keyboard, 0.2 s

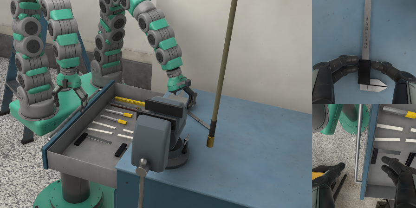R -291 777 1244, -1 100 0, 99 1 -17, 86, tips 0 -54 145, 12 49 147, -12 50 147. L 171 794 1289, 35 89 -29, -80 14 -58, 26, tips 0 23 129, 12 -19 131, -12 -20 131. Camera 917, 3 52 86, 100 -6 0

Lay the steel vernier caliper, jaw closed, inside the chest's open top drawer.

R> d50 r6 w11 q5 x15 thumb 0 5 0 index 0 -7 -10 middle 0 -6 -7 L> r1 w1 z15 thumb 0 6 1 index 0 -9 0 middle 0 -9 0
